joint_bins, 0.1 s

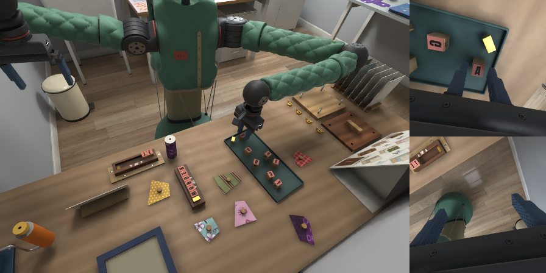R joints 161 74 -132 118 -63 106 -139, 537 -471 304, 0 0 -100, 0 -100 0, 110. L joints 98 48 -93 125 96 -89 8, 611 142 41, -1 0 -100, -94 -35 0, 33. Torso joints 452. Base. Camera 1091 -161 673, -61 18 -78, 22 97 5

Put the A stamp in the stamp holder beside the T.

128 128 128 128 128 128 128 255 127 128 130 128 128 127 110 77 128 128 128 128
